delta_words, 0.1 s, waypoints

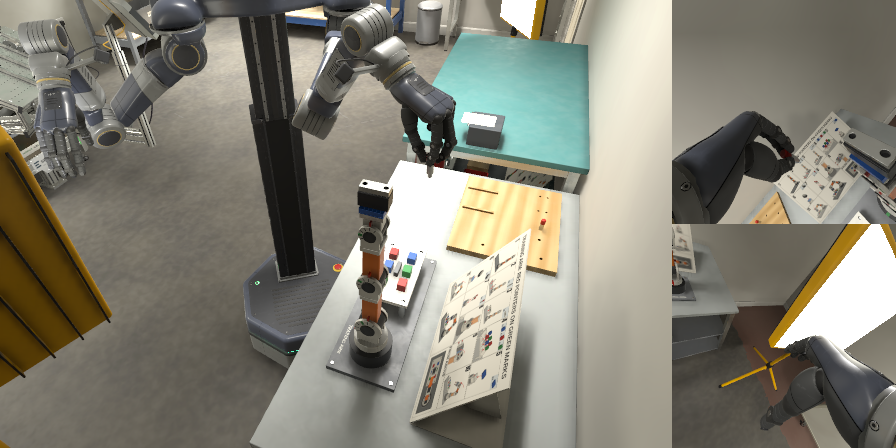R -555 502 797, 0 100 0, 22 0 -98, 96, tips 15 -12 123, 21 106 124, 4 106 125, -13 107 122, -28 104 102. L 148 434 650, 16 98 -14, -72 21 66, 5, tips 15 -35 124, 23 -54 125, 6 -58 125, -10 -42 56, -22 -42 51. Base. Camera 972, -2 67 74, 100 3 0

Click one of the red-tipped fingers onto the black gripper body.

R right 0 tipaway 0 L left 51 up 45 near 35 cw 3 close 5t499490496i499502499m500505497r500500500l501502501 B500500500
